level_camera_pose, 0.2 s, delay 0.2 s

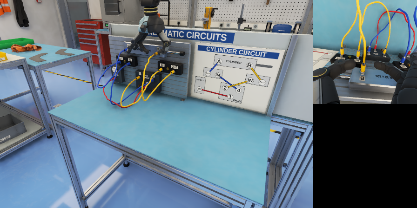R -16 218 918, 4 99 10, -91 0 41, 47, tips 0 -36 157, 30 122 159, 0 34 160, -30 121 160. Base. Camera 1268, 0 48 88, 100 1 0
R496554480504599510409500541047t500500500i500500500m500500500r500500500 B500500500

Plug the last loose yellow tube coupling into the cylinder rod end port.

R487544464502600505411500546046i500502498m500499500r500502498
